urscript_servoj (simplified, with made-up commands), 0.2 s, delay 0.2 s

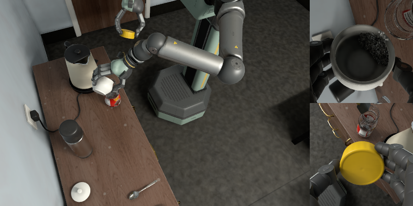R joints 145 5 -121 114 -30 8 -125, 497 132 323, 40 41 -82, 85 -50 17, 59, tips 0 -37 145, 23 27 147, 0 39 147, -23 33 147. L joints 76 63 -70 111 -58 -32 102, 676 292 228, 75 -8 -66, -60 34 -72, 80, tips 0 50 145, 23 -43 146, 0 -48 147, -23 -41 147. Torso joints 713. Camera 749 860 1009, -26 -44 -86, -90 42 5
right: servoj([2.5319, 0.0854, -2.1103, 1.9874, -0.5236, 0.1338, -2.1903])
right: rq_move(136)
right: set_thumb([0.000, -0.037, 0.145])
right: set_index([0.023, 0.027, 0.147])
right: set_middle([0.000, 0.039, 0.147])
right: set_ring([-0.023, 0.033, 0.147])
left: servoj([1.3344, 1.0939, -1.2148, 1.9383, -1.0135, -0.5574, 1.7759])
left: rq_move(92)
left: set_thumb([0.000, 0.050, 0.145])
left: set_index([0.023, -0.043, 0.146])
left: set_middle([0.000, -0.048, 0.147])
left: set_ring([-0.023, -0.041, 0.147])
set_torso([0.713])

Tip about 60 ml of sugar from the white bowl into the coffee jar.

right: servoj([2.5325, 0.0860, -2.1099, 1.9893, -0.5238, 0.1330, -2.1892])
right: rq_move(166)
right: set_thumb([0.000, -0.013, 0.139])
right: set_index([0.023, 0.015, 0.144])
right: set_middle([0.000, 0.025, 0.145])
right: set_ring([-0.023, 0.018, 0.144])
left: servoj([1.3695, 1.0453, -1.1453, 1.7838, -1.2530, -0.3962, 2.2399])
left: rq_move(123)
left: set_thumb([0.000, 0.022, 0.141])
left: set_index([0.023, -0.027, 0.145])
left: set_middle([0.000, -0.034, 0.146])
left: set_ring([-0.023, -0.026, 0.145])
